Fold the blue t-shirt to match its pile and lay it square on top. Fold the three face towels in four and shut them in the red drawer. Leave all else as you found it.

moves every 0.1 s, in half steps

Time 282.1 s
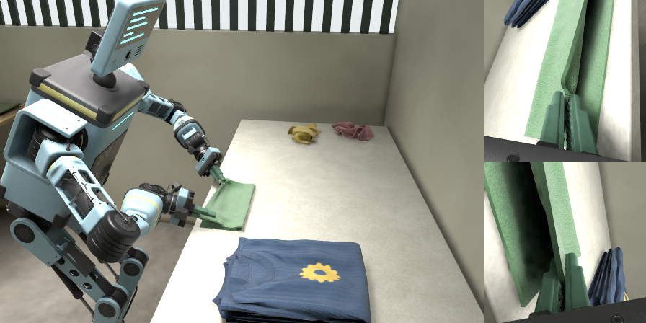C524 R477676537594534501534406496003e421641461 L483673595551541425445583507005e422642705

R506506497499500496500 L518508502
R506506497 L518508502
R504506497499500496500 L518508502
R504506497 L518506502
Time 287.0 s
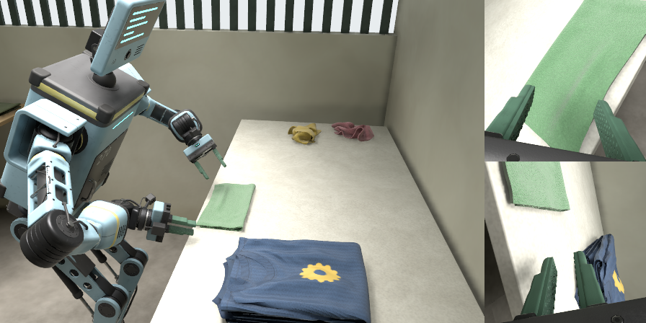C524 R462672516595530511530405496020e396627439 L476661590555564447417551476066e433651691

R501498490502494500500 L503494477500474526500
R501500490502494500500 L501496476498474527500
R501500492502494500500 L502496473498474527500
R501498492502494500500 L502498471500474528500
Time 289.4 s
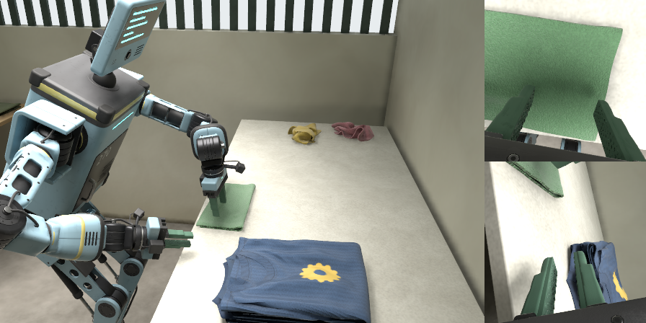C524 R462671500590527533530405496020e371614432 L481671543510599506476508403066e462628615

R499500492 L502514469503486508500
R499500492500498500500 L500512472505486507500e488486459
R499498492 L500512472505488505500e491476461
R499498494502498500500 L502510473503490506500e487482463
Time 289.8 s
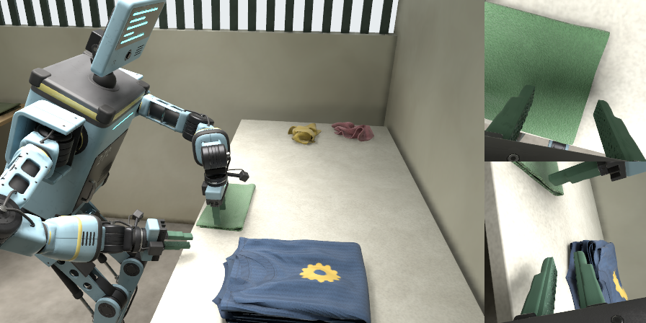C524 R462671498590527534530405496020e369613432 L481674536503599510485511402066e460625605

R499500496 L502506484501494504500
hold
hold
hold
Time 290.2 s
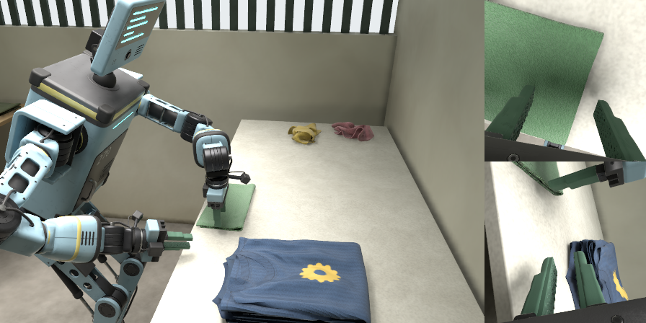C524 R461671498590527535530405495020e369613432 L481675535502599510487511401066e458624602

L500508502
L501516506
L501520508502500500500
L501518508
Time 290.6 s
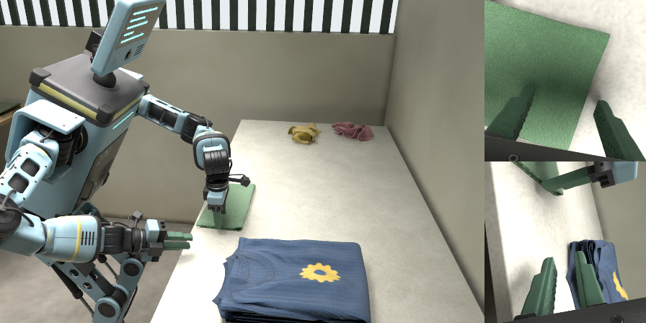C524 R461671498590527535530405495020e369613432 L482678536502599511487511402066e458626603

L499518506
L499518506
L499512504
hold
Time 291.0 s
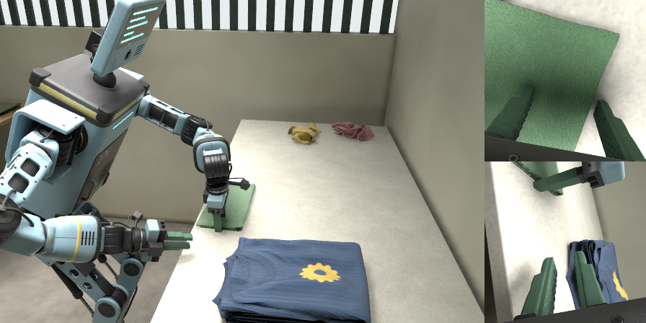C524 R461671498590527535530405495020e369613432 L481681537502599511487511402066e458628604

hold
L500502500
L500504500
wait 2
L501504506504500499473
L502504514508500499500
L505504520512500498500
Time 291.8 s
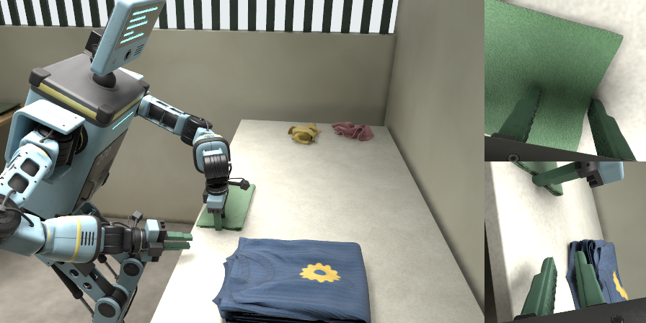C524 R461671498590527535530405495020e369613432 L481681538502599512487512402052e458628604

L505502520512500498500
L504502512508498499497
hold
hold
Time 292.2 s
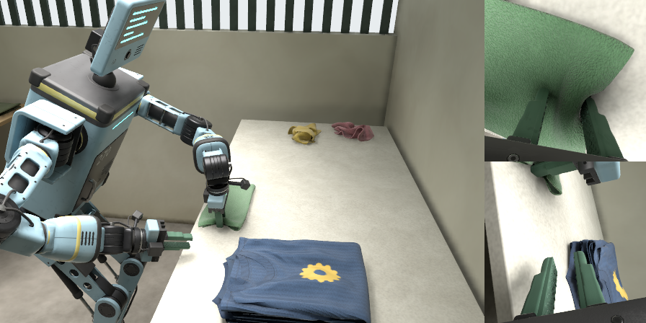C524 R461671498590527535530405495020e369613432 L482681540502598518487518402036e458627604

L503502506504500499490
L503502510506500499490
L501500510506500497490
L501500508508500497490
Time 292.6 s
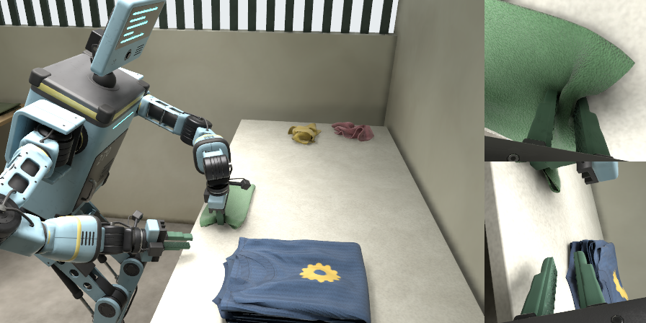C524 R461671498590527535530405495020e369613432 L482681542503598521487521403020e458627603

L501500508508500499491
L501500506506500499492
L501502504504500499494
L500504502502500500494
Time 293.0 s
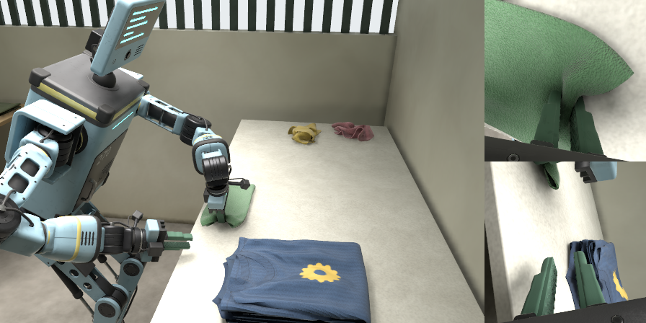C524 R461671498590527535530405495020e369613432 L482681543504597526488526404011e458626602

L500502502500500502495
L498504500500500502495
L500504500500500500495
hold
hold
